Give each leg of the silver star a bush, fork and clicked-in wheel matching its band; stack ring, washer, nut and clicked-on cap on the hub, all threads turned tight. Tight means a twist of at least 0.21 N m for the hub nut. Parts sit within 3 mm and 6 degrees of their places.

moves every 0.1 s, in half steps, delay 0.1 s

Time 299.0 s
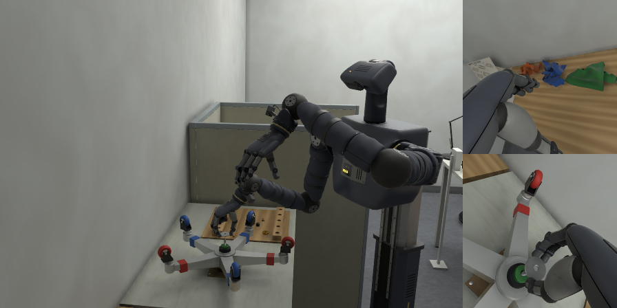C515 R493692660500600500401500487030t516523625i524569625m507568625r490543556l478542551e581675701 L518600551500600500590500544096t515512623i521394624m504394625r487393622l472396602e593580507

R499520502
R500514500
R500512500
R500512500
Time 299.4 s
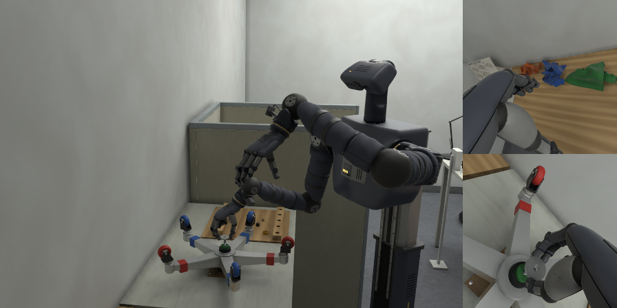C515 R493695661500600500401500487030t516523625i524568625m507568625r490543556l478542551e583675701 L518600551500600500590500544096t515512623i521394624m504394625r487393622l472396602e593580507

R500514500
R500518500
R500522500
R500522500
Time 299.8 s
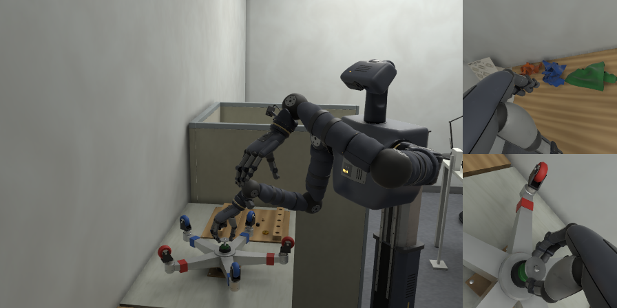C515 R493699661500600500401500487030t515523625i524568625m507568625r490543556l478542551e584675701 L518600551500600500590500544096t515512623i521394624m504394625r487393622l472396602e593580507

R500518500
R500514500
R500508500
R500504500t502512497m499493497
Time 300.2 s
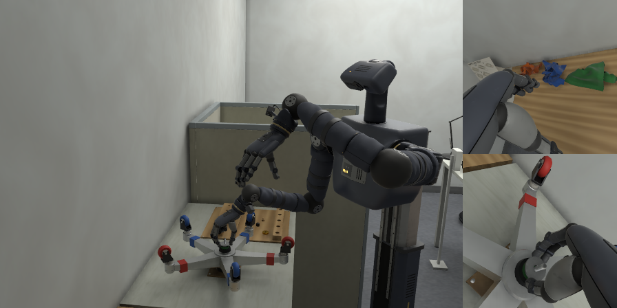C515 R493702661500600500401500487030t515523625i524568625m507568625r490543556l478542551e585676701 L518600551500600500590500544096t515512623i521394624m504394625r487393622l472396602e593580507

R500502500
hold
hold
Rt500509498i499496499m500495498
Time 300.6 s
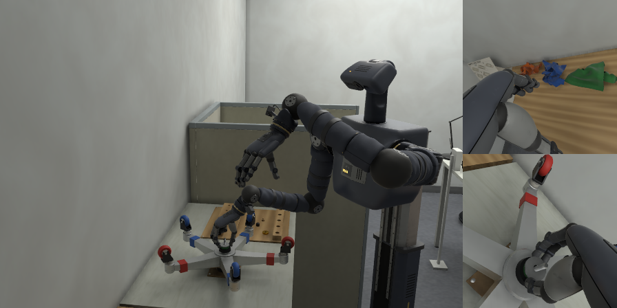C515 R493703661500600500401500487030t516523624i524568625m506567625r490543556l478542551e586676701 L518600551500600500590500544096t515512623i521394624m504394625r487393622l472396602e593580507

Rt500503500i500499500m500498500
Rt500499500i500501500m500501500
Rt500498500i500502500m500502500
Rt500497500i500504500m500503500
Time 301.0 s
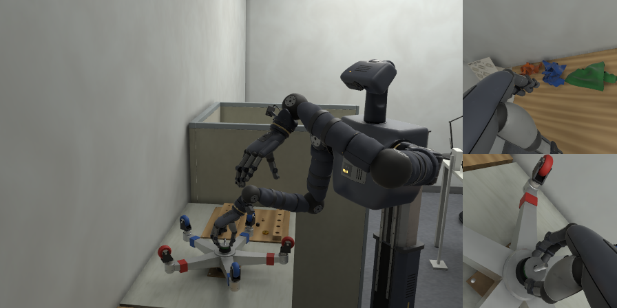C515 R493703661500600500401500487033t516521625i524569625m506568625r490543556l478542551e586676701 L518600551500600500590500544096t515512623i521394624m504394625r487393622l472396602e593580507

Rt500496500i500505500m500504500
Rt500493500i500508500m500509500r500498504l501498502
Rt499495500r500499504l501497503
Ri500504500m501506500r500498507l500499504
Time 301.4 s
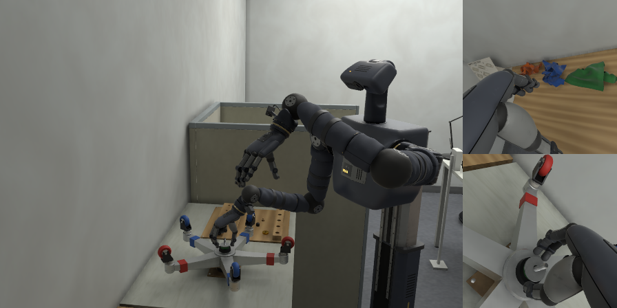C515 R493703661500600500401500487047t516515625i524578625m506577625r490541559l479540553e586676701 L518600551500600500590500544096t515512623i521394624m504394625r487393622l472396602e593580507

Rl500499503
R502498501r500499505
R502488501r500500502l500500502
R500476500r500500502l501500502
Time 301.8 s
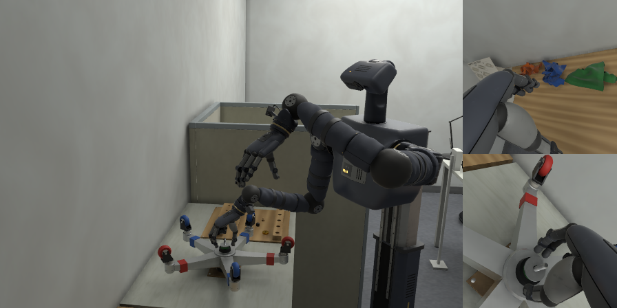C515 R493703661500600500401500487050t515514625i524579625m506579625r490540564l478539556e586676701 L518600551500600500590500544096t515512623i521394624m504394625r487393622l472396602e593580507

R500466500
R500460500t500505500i500496500m500496501l501500503
R500452500t500504500i500498500m500499500l500500502
R505446502500496500500t500508499i500496500m500497500r500500498l500501499
